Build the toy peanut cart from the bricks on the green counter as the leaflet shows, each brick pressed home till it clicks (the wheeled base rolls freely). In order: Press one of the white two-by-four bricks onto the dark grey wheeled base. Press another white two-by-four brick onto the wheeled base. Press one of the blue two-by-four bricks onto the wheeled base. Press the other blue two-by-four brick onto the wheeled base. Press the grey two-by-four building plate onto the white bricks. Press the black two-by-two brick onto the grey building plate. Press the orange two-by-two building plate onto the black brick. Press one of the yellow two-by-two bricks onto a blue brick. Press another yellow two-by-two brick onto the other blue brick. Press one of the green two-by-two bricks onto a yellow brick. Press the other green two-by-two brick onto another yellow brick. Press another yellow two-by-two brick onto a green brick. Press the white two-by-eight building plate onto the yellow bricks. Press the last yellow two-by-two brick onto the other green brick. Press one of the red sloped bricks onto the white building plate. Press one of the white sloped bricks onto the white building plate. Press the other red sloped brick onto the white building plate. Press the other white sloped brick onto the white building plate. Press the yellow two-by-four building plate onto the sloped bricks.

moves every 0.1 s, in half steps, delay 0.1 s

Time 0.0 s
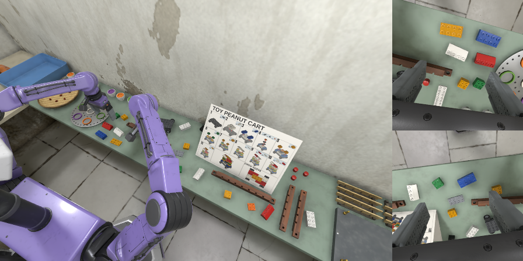C552 R458664359500600500409501541094e485617280 L384680412500600500409500541094e321614357

hold
R500496500 L500496500
R500488500e500488500 L500488500e500488500
R500474500e500474500 L500474500e500474500
R500460500e500458500 L500460500e500458500
R499448498e498450501 L499446498e500450500
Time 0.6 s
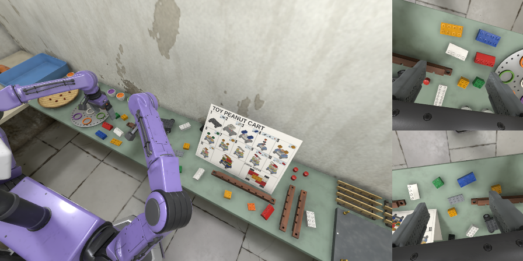C552 R458662360500600500409501541094e485615280 L384678412500600500409500541094e322613357

R499438498e497446499 L499438498e501446497
R500438500e496446499 L500438500e501446497
R500444500e498448501 L500444500e502448499
R500448500e498448501 L500448500e500450500
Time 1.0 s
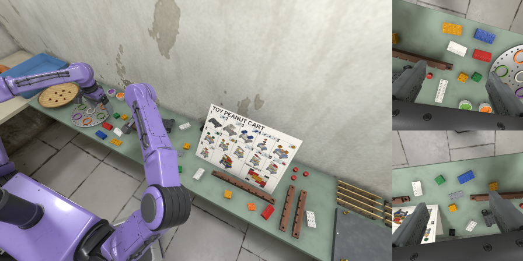C552 R458652359500600500409500541094e484606280 L384668412500600500409500541094e322603356

R500452500e500450500 L500452500e500450500
R500452500e500450500 L500452500e500450500
R500450500e500450500 L500450500e500450500
R500450500e500450500 L500450500e500450500
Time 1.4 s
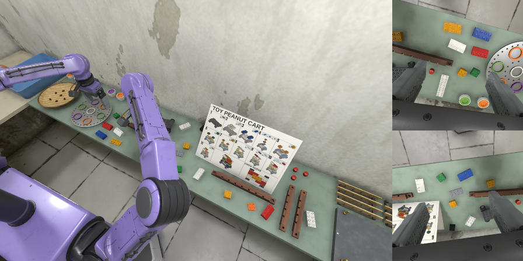C552 R458643359500600500409501541094e484597280 L384659412500600500409500541094e322594356

R500450500e500450500 L500450500e500450500
R500452500e502450499 L500452500e500450500
R500450500e500450500 L500450500e500450500
R500450500e502450499 L500452500e500450500
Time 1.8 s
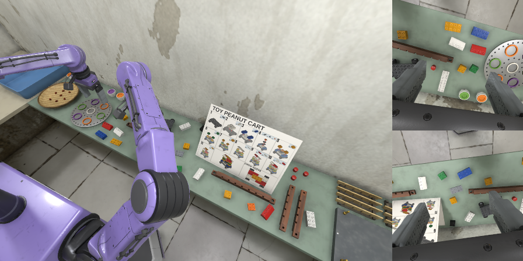C552 R458634360500600500409501541094e484588280 L384650412500600500409500541094e322586356

R500448500e500450500 L500450500e500450500
R499454498e502452499 L500452500e498450501
R499462498e504454501 L500462500e497452503
R500476500e504468501 L500476500e497466503
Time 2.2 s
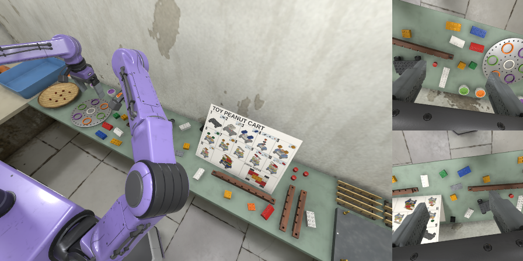C552 R458625359500600500409501541094e484579280 L384641412500600500409500541094e322577356

hold
hold
L500498500
hold
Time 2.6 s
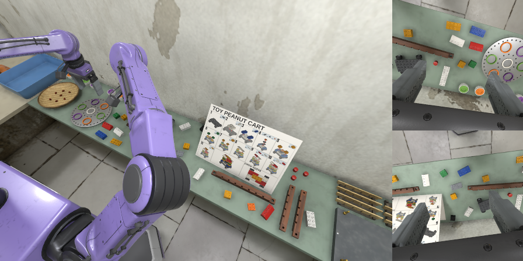C552 R458622359500600500409501541094e485575280 L384638412500600500409500541094e321572357

hold
hold
R517508501500496500484 L505506484500508500484
R537520505500492500500 L514514466500522500500
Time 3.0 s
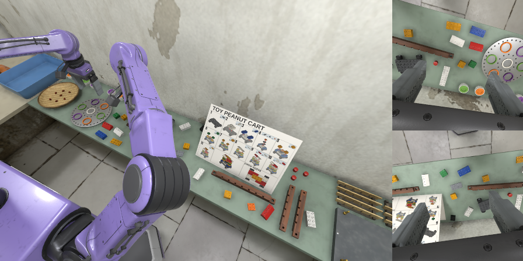C552 R458622359500600500409501541094e485575280 L384638412500600500409500541094e321572357

R574540508500484500500 L527528435500546500500
R604554511500476500500 L539536412500570500500
R629566509500468500500e565566494 L545542397500590500500e479510507
R640572504500460500500e568574489 L544542396500602500500e480516517
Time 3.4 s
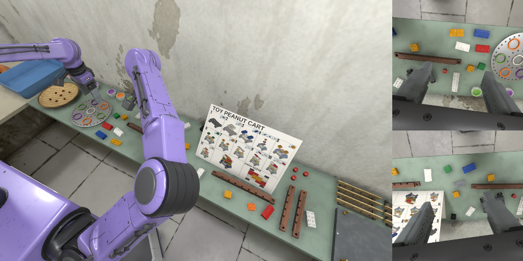C552 R468628361500600500406500533078e490579280 L387642402500600500421500562078e319572356

R641574493502456499500e567578479 L541544397500608500500e487522525
R639572481502452499500e559576467 L540542401500612500500e496524528
R635570463501448497500e553576456 L540542401498614501500e506526532
R632568447501446497500e548574445 L540540401498614501500e515528533
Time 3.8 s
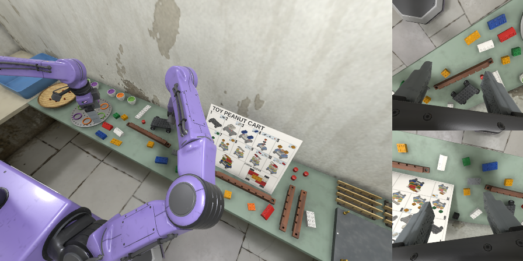C552 R493641360500600500400500508078e502593276 L395650384500600501475499597078e317575359

R625564431501444497500e541574432 L539540399498612501500e525528532
R619560418500442500500e534574424 L541542399499608498500e533526531
R611556406500440500500 L542544394499602498500e547526529
R604552400499440498500 L542544396499592498500e556522524
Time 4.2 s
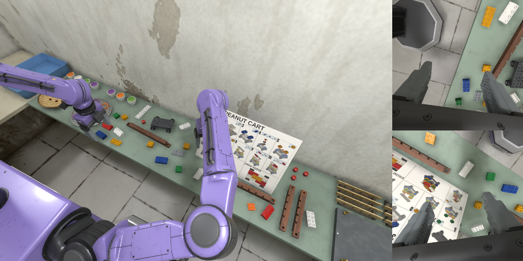C552 R516652349500600500404500474078e510606265 L402657366500600501543500590078e321580365

R601552394499440498500 L535536411498568501500e554518516
R599552391499440498500 L525526435498544501500
R597552389499440498500 L514514464498522501500
R595554390499440498500
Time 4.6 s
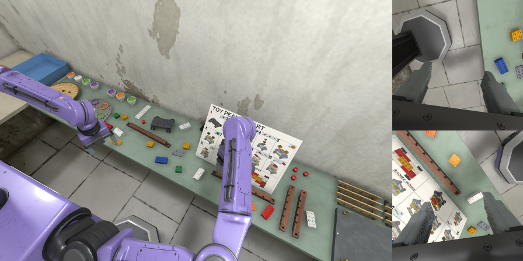C552 R534662330500600500420500440078e512619250 L408664350500600500579500561078e331583368

R591556389499442498500
R590558387499444498500
R589560385499446498500
R591562385499448498500
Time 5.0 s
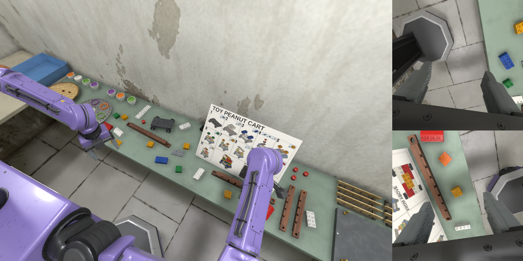C552 R550672310500600500446500416078e509629237 L409665348500600500581500558078e332583368

R589564385500452500500
R587564384500456500500
R584564387499460498500
R577560393501466497500
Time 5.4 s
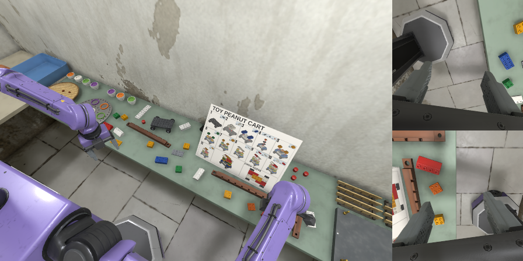C552 R566684289499600500474500404078e506636231 L409665348500600500581500558078e332583368

R563548415501476497500
R544532440499484498500
R524516469
R511504488
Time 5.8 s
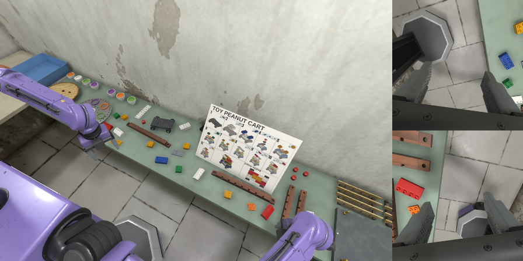C552 R577693272499600500490500400078e505638229 L409665348500600500581500558078e332583368

hold
hold
hold
B500500499
B503500493
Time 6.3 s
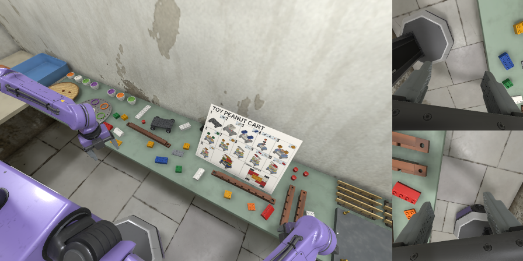C552 R579694271500600500492500400078e506638230 L409665348500600500581501558078e332583368

B509500480
R500500500 B515500465
R502502499 L505502503500500500500 B520499451
B525499441
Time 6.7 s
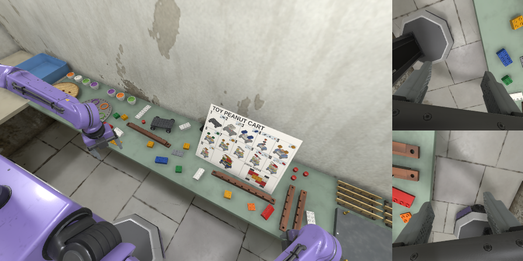C552 R579693263500600500487500401078e505638226 L414665349500600500584500554078e339583374

R501502496 B529498433
B531498428
B532498425
B531498428
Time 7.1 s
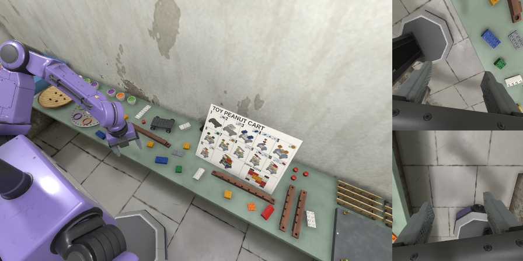C552 R580694234500600500468500405078e499638212 L435665351500600500593500537078e365583389

B530498430
B527498436
B523499446
B518499458
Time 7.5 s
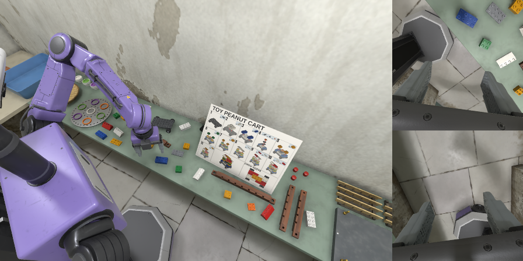C552 R574694204499600500449500414078e491638199 L457665348500600500599500516078e397583400

R499498503 B513499471
B507499484
R501498504 L496498501 B505500501
B510500517
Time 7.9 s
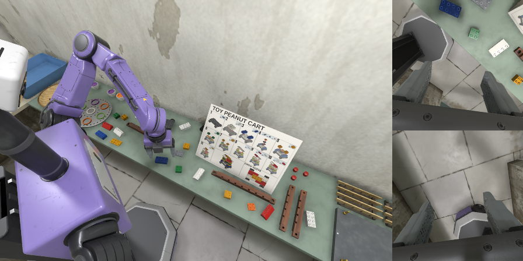C552 R570694191499600500441500419078e486638194 L467665346499600500600501507078e411583403

B520500534
R505500509 L502504508 B531501549
R508502512 B539502562
L503504510 B543502569
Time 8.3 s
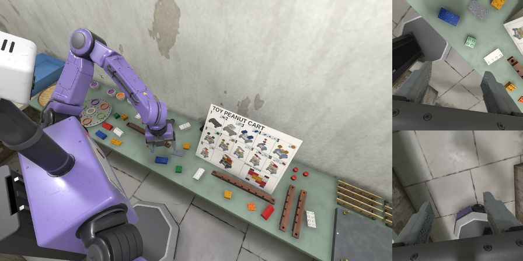C552 R584694210500600501448501415078e501638207 L468664355500600501599500515078e408583409

R500498506 B545503570
B544503570
B541502565
B535502554
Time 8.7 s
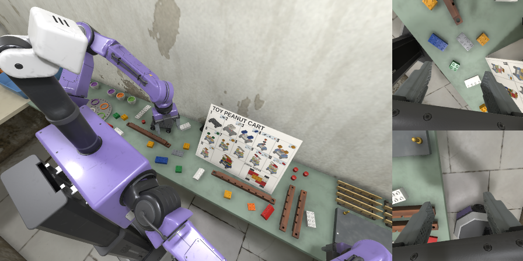C552 R613694263499600500466500406078e532638242 L469665381500600500594500535078e399583420

R499500496 B527501543
L499498496 B517501527
R497498490 B507500510
R496498489 L499496492
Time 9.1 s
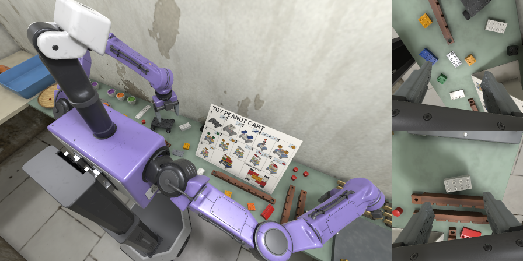C552 R625694300499600499479499402078e548638267 L467665398500600499588501547078e393583427

L499498492
hold
hold
hold
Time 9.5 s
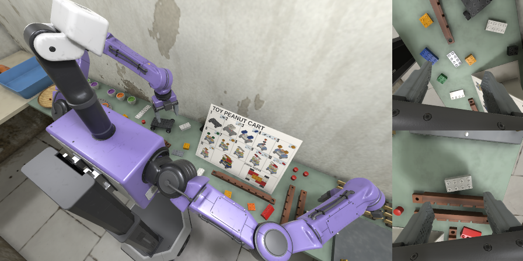C552 R625694298500600500479500402078e547638267 L467665396500600500588500547078e393583427

R498498501
hold
L499498498
hold
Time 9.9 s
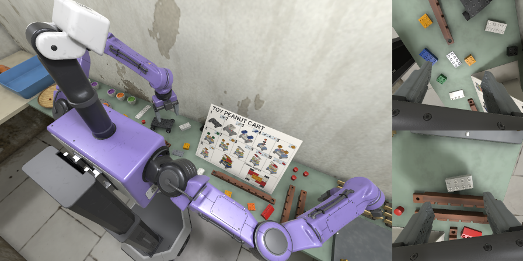C552 R625694298500600500479500402078e547638267 L467665397500600500588500547078e393583427

hold
L503514510
L510532520
L521562539
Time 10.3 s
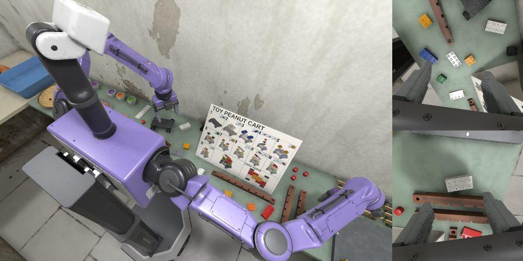C552 R625694298500600500479500402078e547638267 L467665397500600500588500547078e393584427

L531588559
L538610572e541568535
L539618578e543580537
L539618578
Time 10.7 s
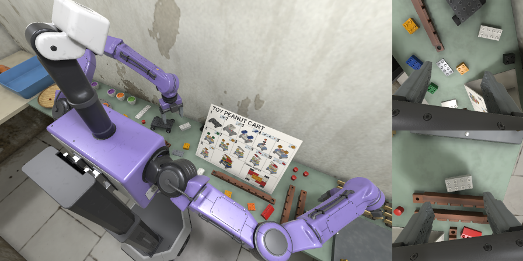C552 R625694298500600500479500402078e547638267 L472679406499600500588501547078e399591431

L536612573
L529588558
L519560540
L511532522
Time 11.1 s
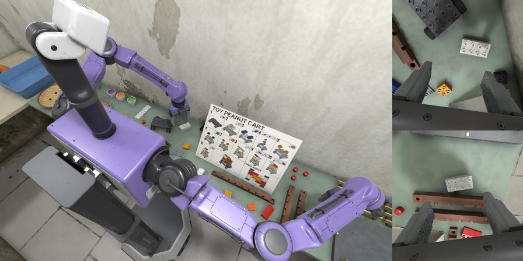C552 R625694298500600500479500402078e547638267 L479699419499600499588501547078e407605435

hold
hold
hold
L508516518
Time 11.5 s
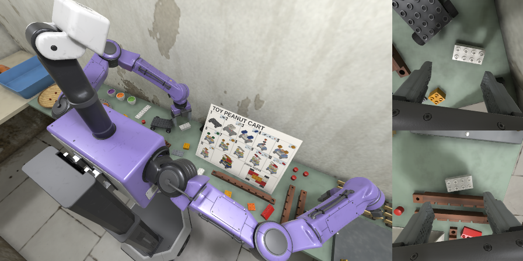C552 R625694298500600500479500402078e547638267 L480703421500600500588501547078e408607436

L517534534e511536507
L517554534
L512564524
L503564510
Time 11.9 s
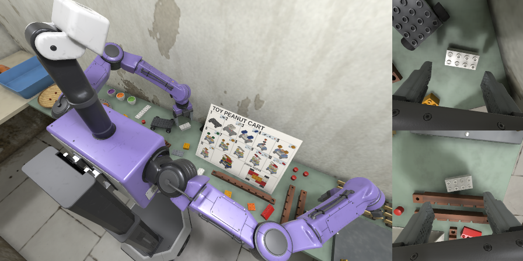C552 R625694298500600500479500402078e547638267 L483708426500600500588500547078e410612437

L501556502
L500546500
L498538501
L498524501
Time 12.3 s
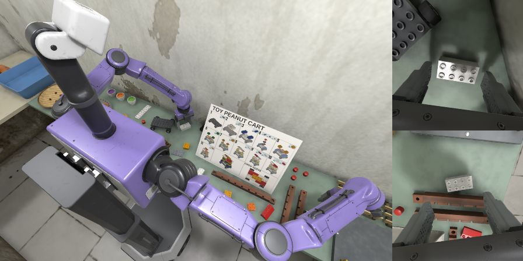C552 R625694298500600500479500402078e547638267 L483718427500600500588501547078e413618437

L500510500
hold
hold
hold
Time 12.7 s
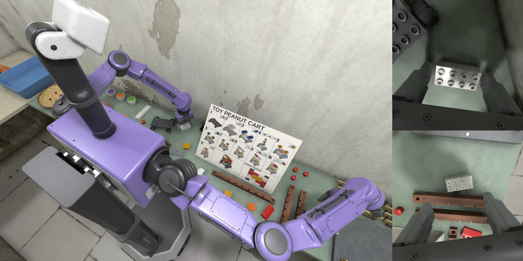C552 R625694298500600500479500402078e547638267 L483721427500600500588500547078e414620436

L500500500500500500460
L500500500500500500460
L500500500500500500460
L498500501500500500490
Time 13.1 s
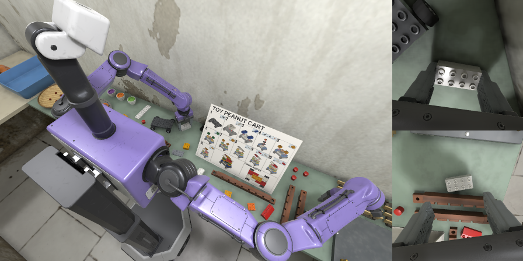C552 R625694298500600500479500402078e547638267 L483721427500600500588500547063e414620436

L498492501500500500490
L498474501500500500490e489490504
L498446501500498500500e482474504
L496418499500494500500e473456502
L475410502500476500500e460436500
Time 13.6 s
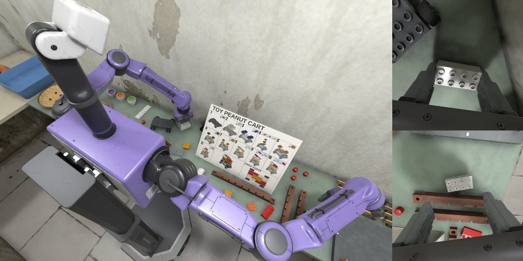C552 R625694298500600500479500402078e547638267 L483717427500600500588500547063e412618437

L442422504500452500500e442430502
L411446505498426501500
L393468507498410501500
L389492506498406501500
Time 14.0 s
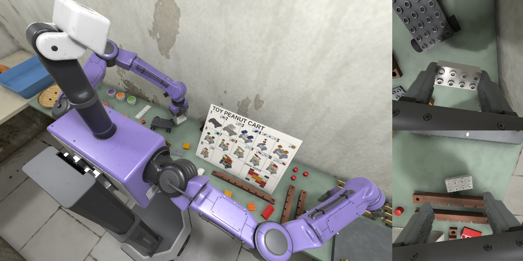C552 R625694298499600500479500402078e547638267 L475703427501600500574499568063e402606437

L393510507499412503500e431460495
L415528504499432503500
L448540502499458503500
L477538501
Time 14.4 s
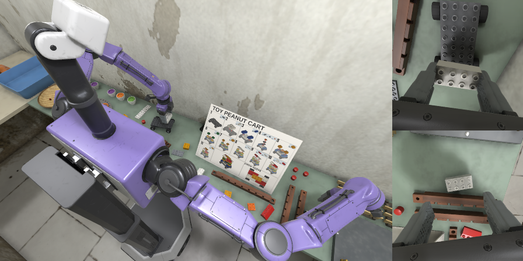C552 R625694298500600500479500402078e547638267 L457703429500600500529500596063e390598437

L494524502500494500500
L501508502500498500500
hold
hold
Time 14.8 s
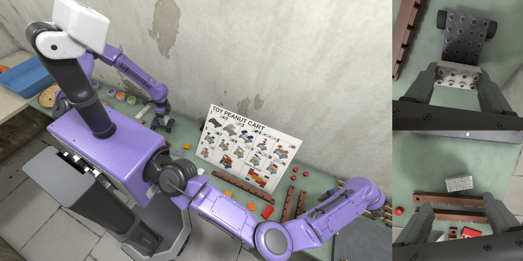C552 R625694298500600500479500402078e547638267 L454708429500600500521500598063e390599437

hold
L496506501
L494510502
L492514502
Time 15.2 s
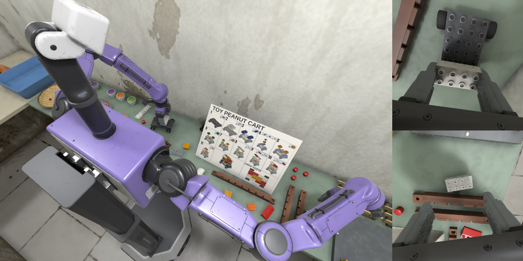C552 R625694298500600500479500402078e547638267 L454709429500600499521501598063e390599437

R500504500 L492514502
R499524498 L494512502
R500548494500502500500 L498508501
R502566493 L500506500
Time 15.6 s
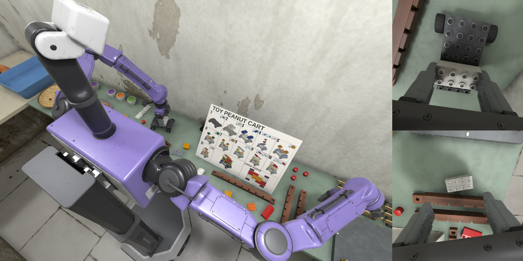C552 R625695298500600500479500402078e547638267 L453711429500600499521501598063e390600438

R502572493 L500508500
R501574496 L500514500
R499572498499502498500 L500520500
R500564500 L498528501
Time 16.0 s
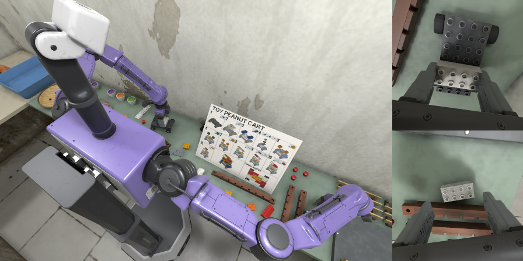C552 R625707297499600500478500402078e548637268 L453712429500600500521500598063e391601438

R501556504 L496534501e509524508
R501546504 L494524502
R501538504 L494512502
R501522504 L494506502
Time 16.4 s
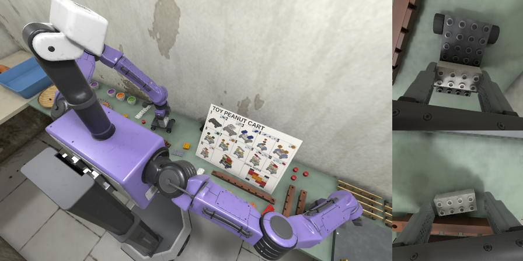C552 R625718297500600500477500403078e550635271 L453713429501600500521500598063e391602438

hold
R501502502
hold
hold
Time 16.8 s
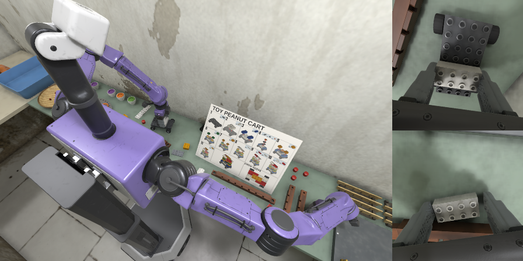C552 R625721297500600500477500403078e551634273 L453713429500600500521500598063e391601438

hold
hold
L500494500
L500486500
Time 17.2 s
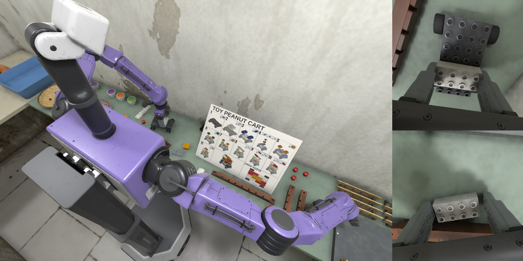C552 R625721297500600500477500403078e551634273 L453713429500600500521500598063e391601438

L500484500
hold
hold
hold
